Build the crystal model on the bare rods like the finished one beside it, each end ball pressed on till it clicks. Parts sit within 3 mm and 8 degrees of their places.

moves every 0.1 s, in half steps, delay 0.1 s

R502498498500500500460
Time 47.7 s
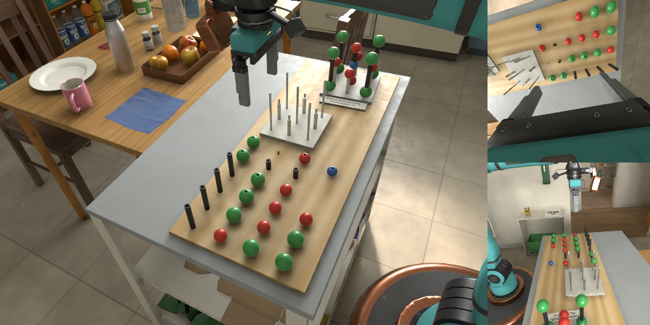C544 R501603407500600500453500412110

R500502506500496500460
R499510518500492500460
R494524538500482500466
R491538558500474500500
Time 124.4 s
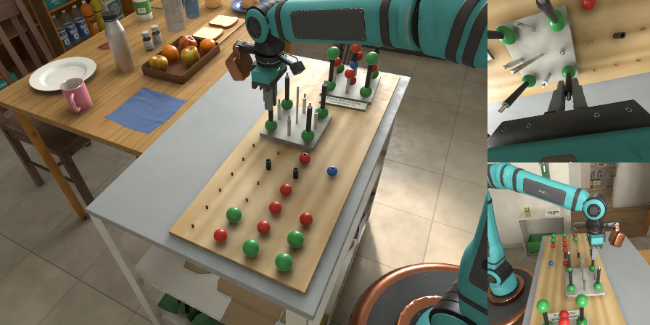C544 R508648454500600500452500412023

hold
R500488498
R500474498
R504456492500500500517
R509444486
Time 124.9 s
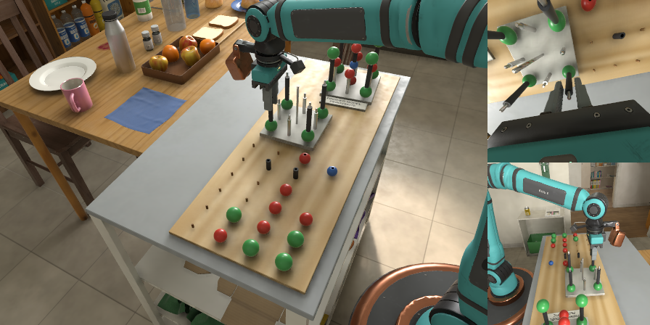C544 R508646454500600500452500412024

R513448477500492500500
R517464473500480502500
R520482467500468500500
R528494459500460500500
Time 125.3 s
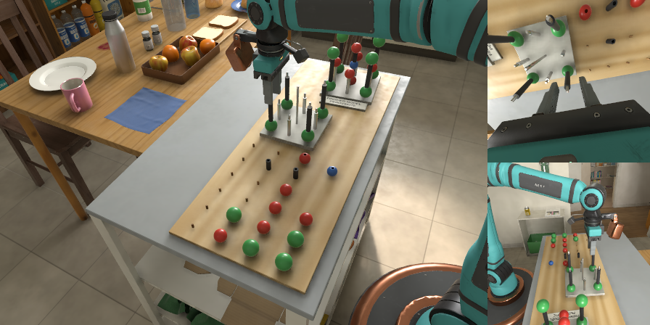C544 R510638450500600500458500409040

R534496450500456500500
R537496444500454500500
R537498442500454500500
R537498444500454500500
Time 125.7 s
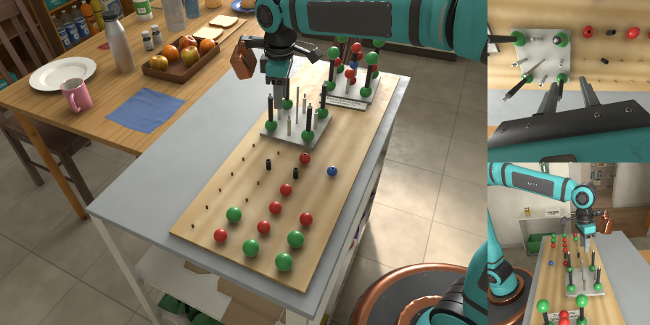C544 R515638442500600500482500402040

R536502446500456500500
R534504450500456500500
R530508455500456500500
R526512461500454500500
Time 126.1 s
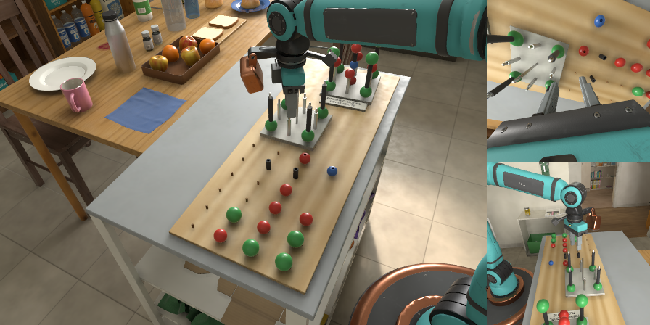C544 R521639434500600500508500400040

R524520463500456500500
R524530463500462500500
R526550461500472500500
R526572461500484500500
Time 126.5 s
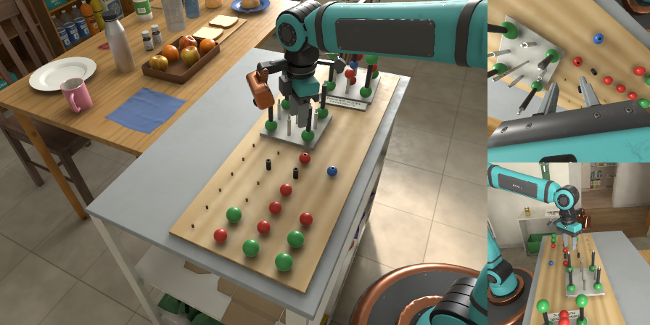C544 R525643428500600500532500405040

R523584469
R515582479
R509566488
R504548494
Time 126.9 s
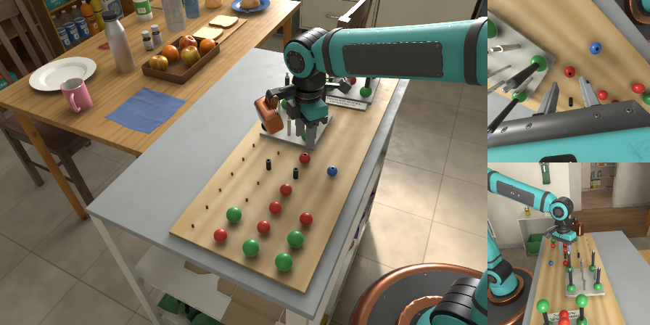C544 R528656423500600500536500407040

R502530498
hold
hold
hold
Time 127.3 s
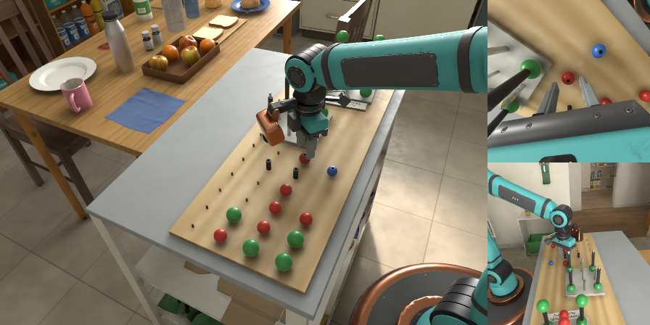C544 R528662423500600500536500407040

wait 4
R502498500
hold
hold
hold
R500508498
R502520498
R502532498
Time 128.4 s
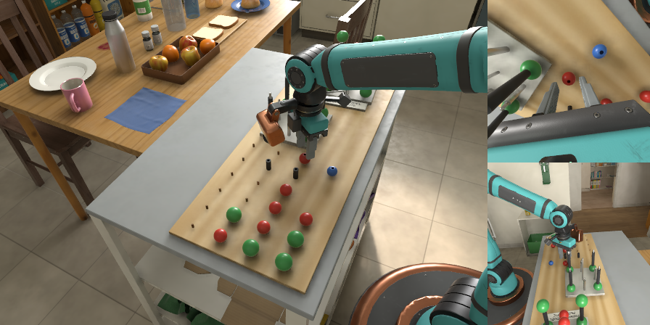C544 R528662423500600500536500407040

R502538500
R500532500
R500524498
R502512498
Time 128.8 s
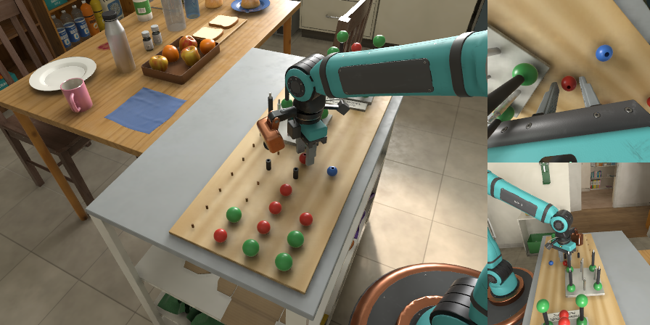C544 R528669423500600500536500407040

hold
hold
hold
R500498498500498500478
